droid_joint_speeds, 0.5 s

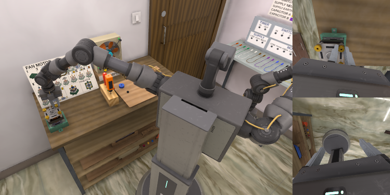R joints 127 15 -134 144 -43 -1 -156, 342 -180 914, 0 0 -100, 0 -100 0, 110. L joints 42 131 -142 68 2 51 -61, -241 778 943, 0 0 -100, 86 -52 0, 19. Torso joints 679. Base. Camera -587 -133 1762, 61 42 -67, 58 -81 2

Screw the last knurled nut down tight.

[0.00, 0.00, 0.00, 0.00, 0.00, 0.00, 0.00, 0.00, 0.00, 0.00, -0.01, 0.00, 0.01, 0.00, -0.41, 0.91, 0.000, 0.000, 0.000, 0.000]
